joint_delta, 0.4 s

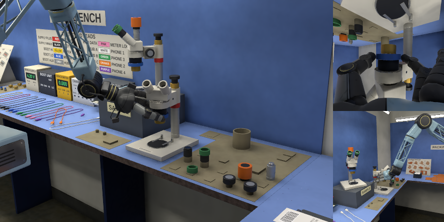R joints -22 52 -5 104 79 -52 -113, 845 24 152, 62 -63 -46, 73 68 4, 70, tips 0 -48 176, 30 124 157, 0 46 178, -30 123 159. Torso joints 624. Base. Camera -322 -855 599, 78 56 -29, 58 -82 -2

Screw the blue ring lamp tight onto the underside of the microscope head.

R510515524455591457451477t500506500i500499501m500494500r500503497 B500500500
